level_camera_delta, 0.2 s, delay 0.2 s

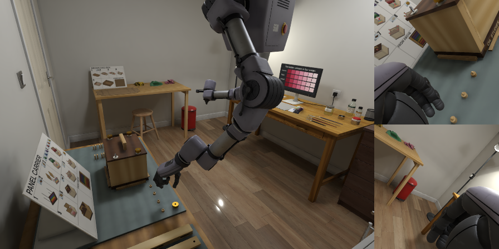R 156 438 1478, 5 95 32, 7 -32 94, 12, tips 15 34 124, 22 60 125, 5 61 126, -11 40 66, -27 38 60. L -65 564 686, 0 100 -1, 99 0 -13, 36, tips 16 -21 124, 23 -72 125, 5 -72 125, -11 -40 66, -27 -38 59. Base. Camera 669, 1 39 92, 100 -2 0

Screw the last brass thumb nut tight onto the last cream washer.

R500500500500500500501t500500500i500500500m500499500r500500499l500500500 L528553474501464501499t500500500i500500500m500500500r500500500l500500500 B500500500
